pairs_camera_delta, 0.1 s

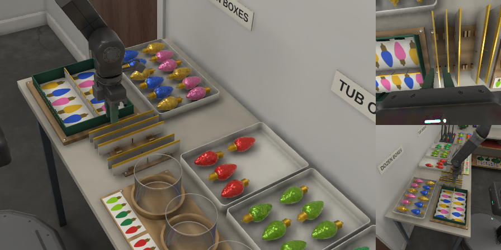R -214 -27 1364, -5 75 65, 53 57 -62, 20. Base. Camera 1722, 4 -75 -66

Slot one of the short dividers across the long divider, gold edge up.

position x=-1 y=+5 z=+5
